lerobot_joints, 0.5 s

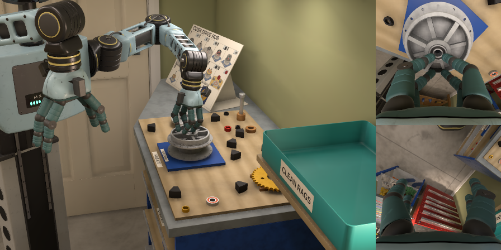R joints 132 17 -125 49 -48 102 114, 560 -191 372, 0 0 -100, 0 100 0, 112, tips 19 -66 131, 19 66 131, -19 66 131, -19 -66 131. L joints 72 108 -77 133 -80 80 23, 302 368 118, 0 -16 -99, 100 -1 0, 11, tips 19 14 131, 19 -13 131, -19 -13 131, -19 13 131. Torso joints 718. Base. Camera 1347 -639 785, -65 64 -41, 70 72 0
{"right_j1.pos": 131.6, "right_j2.pos": 16.9, "right_j3.pos": -125.4, "right_j4.pos": 49.3, "right_j5.pos": -47.5, "right_j6.pos": 101.9, "right_j7.pos": 114.2, "right_grip.pos": 100, "right_thumb_x.pos": 18.6, "right_thumb_y.pos": -65.9, "right_thumb_z.pos": 131.2, "right_index_x.pos": 18.6, "right_index_y.pos": 65.7, "right_index_z.pos": 131.2, "right_middle_x.pos": -18.6, "right_middle_y.pos": 65.7, "right_middle_z.pos": 131.2, "right_ring_x.pos": -18.6, "right_ring_y.pos": -65.7, "right_ring_z.pos": 131.2, "left_j1.pos": 72.3, "left_j2.pos": 108.4, "left_j3.pos": -77.0, "left_j4.pos": 133.0, "left_j5.pos": -80.2, "left_j6.pos": 79.6, "left_j7.pos": 23.2, "left_grip.pos": 10, "left_thumb_x.pos": 18.6, "left_thumb_y.pos": 13.7, "left_thumb_z.pos": 131.2, "left_index_x.pos": 18.6, "left_index_y.pos": -13.4, "left_index_z.pos": 131.2, "left_middle_x.pos": -18.6, "left_middle_y.pos": -13.4, "left_middle_z.pos": 131.4, "left_ring_x.pos": -18.6, "left_ring_y.pos": 13.5, "left_ring_z.pos": 131.2, "t1.pos": 717.7, "forward.pos": 0.0, "left.pos": 0.0, "turn_left.pos": 0.0}

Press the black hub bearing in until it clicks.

{"right_j1.pos": 131.2, "right_j2.pos": 16.3, "right_j3.pos": -125.4, "right_j4.pos": 48.2, "right_j5.pos": -47.5, "right_j6.pos": 102.1, "right_j7.pos": 113.9, "right_grip.pos": 100, "right_thumb_x.pos": 18.6, "right_thumb_y.pos": -65.8, "right_thumb_z.pos": 131.2, "right_index_x.pos": 18.6, "right_index_y.pos": 65.7, "right_index_z.pos": 131.2, "right_middle_x.pos": -18.6, "right_middle_y.pos": 65.7, "right_middle_z.pos": 131.2, "right_ring_x.pos": -18.6, "right_ring_y.pos": -65.7, "right_ring_z.pos": 131.2, "left_j1.pos": 70.9, "left_j2.pos": 107.6, "left_j3.pos": -78.5, "left_j4.pos": 132.5, "left_j5.pos": -81.9, "left_j6.pos": 77.4, "left_j7.pos": 23.3, "left_grip.pos": 9, "left_thumb_x.pos": 18.6, "left_thumb_y.pos": 14.2, "left_thumb_z.pos": 131.2, "left_index_x.pos": 18.6, "left_index_y.pos": -13.3, "left_index_z.pos": 131.2, "left_middle_x.pos": -18.6, "left_middle_y.pos": -13.3, "left_middle_z.pos": 131.5, "left_ring_x.pos": -18.6, "left_ring_y.pos": 13.4, "left_ring_z.pos": 131.2, "t1.pos": 717.3, "forward.pos": 0.0, "left.pos": -0.1, "turn_left.pos": 0.0}
